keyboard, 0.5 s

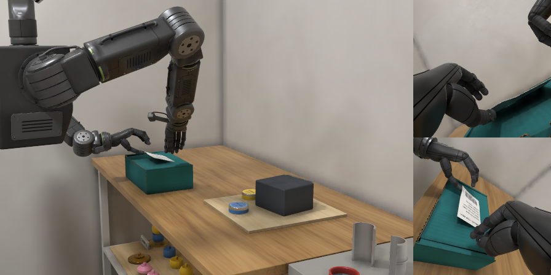R -119 330 1561, -12 98 13, -8 -14 99, 0, tips 12 42 100, 22 42 106, 3 38 104, -11 42 102, -24 44 92. L -214 346 1697, 79 59 18, -52 79 -31, 25, tips 12 -20 105, 17 -57 106, 3 -58 106, -10 -58 102, -23 -60 92. Base. Camera 464, 0 18 98, 100 1 0

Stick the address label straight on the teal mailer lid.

R> a18 f19 w56 L> f4 w1 e2 x1
